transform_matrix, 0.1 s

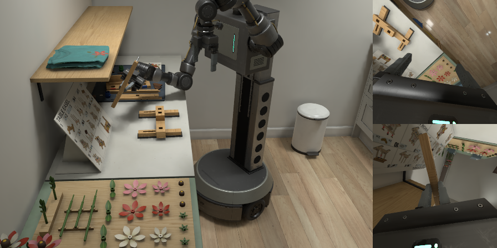R 702 -49 1002, 81 59 -7, -55 70 -46, 17. L 524 356 1221, 0 0 -100, 0 100 0, 110. Base. Camera 1324 1436 1734, -48 -72 -51, -84 55 1
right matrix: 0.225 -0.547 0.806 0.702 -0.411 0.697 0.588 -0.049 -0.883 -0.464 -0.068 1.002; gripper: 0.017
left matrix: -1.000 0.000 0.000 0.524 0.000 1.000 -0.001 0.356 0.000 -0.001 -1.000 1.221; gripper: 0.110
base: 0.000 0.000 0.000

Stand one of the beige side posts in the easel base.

right matrix: 0.153 -0.688 0.710 0.670 -0.315 0.647 0.695 0.004 -0.937 -0.329 -0.118 0.990; gripper: 0.008
left matrix: -1.000 0.000 0.001 0.524 0.000 1.000 0.000 0.355 -0.001 0.000 -1.000 1.221
